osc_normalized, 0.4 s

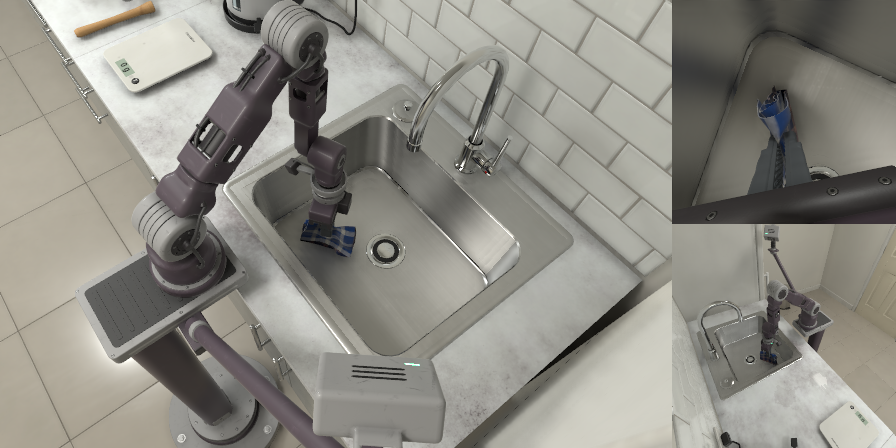R 401 -12 91, -1 0 -100, 81 59 -1, 6. Camera 63 -467 1094, 31 39 -87, 80 -60 1

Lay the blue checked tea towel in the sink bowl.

[-0.003, 0.001, -0.296, 0.000, 0.000, 0.000, 0.92]
